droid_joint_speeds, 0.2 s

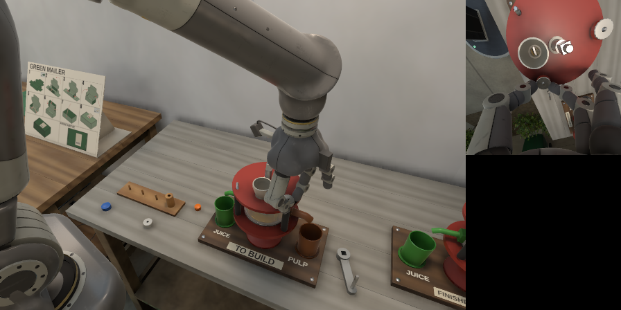R joints 5 13 -27 111 -11 65 -47, 480 -235 226, 3 -2 -100, 99 -10 3, 20, tips 0 -23 175, 30 94 177, 0 20 177, -30 94 176. Torso joints 703. Base. Camera 98 -404 658, 60 51 -61, 64 -77 -3

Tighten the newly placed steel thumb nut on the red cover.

[-0.06, 0.00, -0.07, 0.01, 0.02, -0.01, 0.54, 0.99, 0.000, 0.000, 0.000, 0.000, 0.000, 0.000, 0.000, 0.000, 0.000, 0.000, 0.000, 0.000, 0.000, 0.000, 0.000, 0.00]
